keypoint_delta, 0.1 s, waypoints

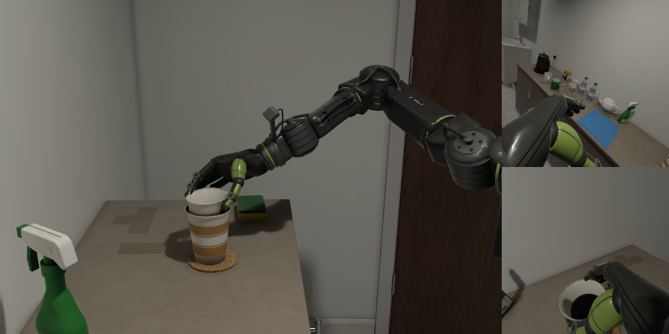R -87 419 1031, -47 60 -65, -83 -4 56, 71, tips 16 4 125, 21 91 125, 4 90 126, -13 108 120, -29 102 104. L 423 178 641, -76 52 39, 51 10 85, 96, tips 15 12 123, 21 -106 124, 4 -106 125, -13 -107 122, -28 -104 102. Camera 556, 0 32 95, 100 1 0

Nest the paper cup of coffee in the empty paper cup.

R500501500508498495493498505t500493500i500507500m500508500r500506498l501505497 L500500500500500500500500500
